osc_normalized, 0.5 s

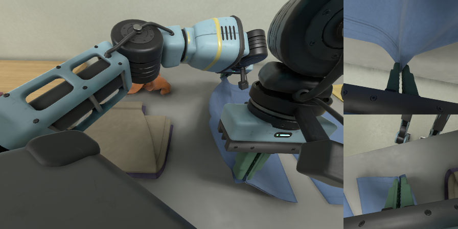R 350 -23 144, -22 -12 -97, -50 86 1, 4. L 771 116 70, 56 29 -77, -47 88 0, 7. Base. Head 32 48. Camera 218 42 378, 56 35 -75, 53 -85 0

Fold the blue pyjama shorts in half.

[0.186, -0.305, 0.379, -0.049, 0.078, -0.047, 0.98, 0.055, -0.111, 0.169, 0.000, 0.000, 0.000, 0.93, 0.000, 0.000, 0.000, 0.000, 0.000]
